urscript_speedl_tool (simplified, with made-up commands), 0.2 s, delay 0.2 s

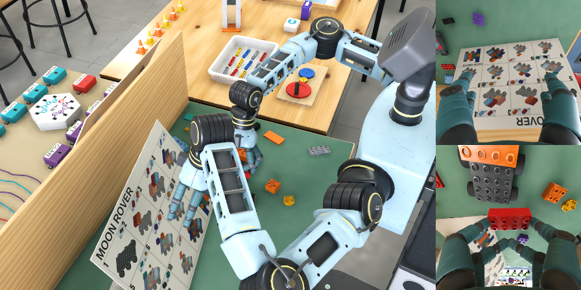R 28 983 887, -10 94 -33, 95 0 -30, 57, tips 18 -34 130, 19 39 131, -19 5 125, -19 -6 125. L -83 819 664, -25 97 9, -34 0 -94, 112, tips 19 66 131, 19 -66 131, -19 -66 131, -19 66 131. Base. Camera 1973, -2 71 71, 100 3 0

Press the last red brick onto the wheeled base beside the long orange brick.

right: speedl(in_tool([0.000, 0.000, 0.000, 0.00, 0.00, 0.00]), a=5)
right: rq_move(159)
right: set_thumb([0.000, 0.000, 0.000])
right: set_index([0.000, 0.000, 0.000])
right: set_middle([0.000, 0.000, 0.000])
right: set_ring([0.000, 0.000, 0.000])
left: speedl(in_tool([0.001, 0.001, -0.001, 0.00, 0.00, 0.00]), a=5)
left: rq_move(0)
left: set_thumb([0.000, 0.000, 0.000])
left: set_index([0.000, 0.000, 0.000])
left: set_middle([0.000, 0.000, 0.000])
left: set_ring([0.000, 0.000, 0.000])
set_base([0.044, 0.043, -0.17])
